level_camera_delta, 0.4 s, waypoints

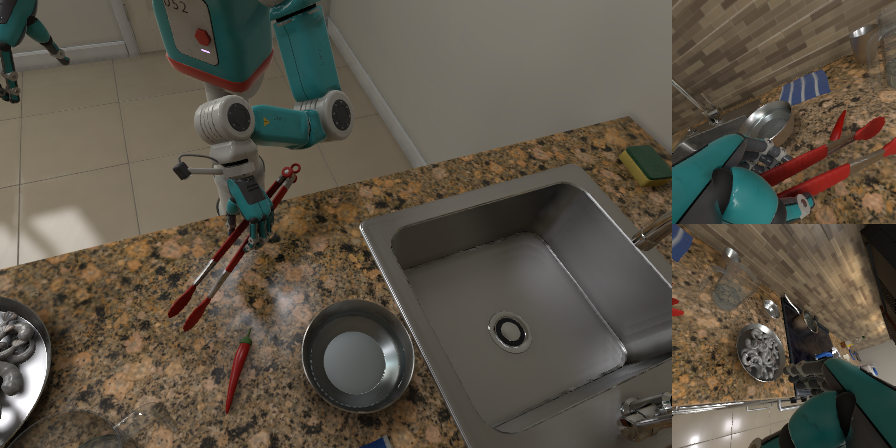R -313 327 409, 0 100 0, -40 0 -92, 63, tips 10 -8 81, 14 69 82, 3 70 83, -8 70 80, -19 69 68. L -88 508 316, -23 92 -32, -76 3 64, 24, tips 10 -15 82, 14 -48 82, 2 -48 83, -8 -47 80, -18 -44 72. Camera 632, 8 82 57, 100 -9 0

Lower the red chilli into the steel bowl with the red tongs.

R500500500500500500500 L536488473502469494485t500493498i500503499m500503499r500499500l500499500
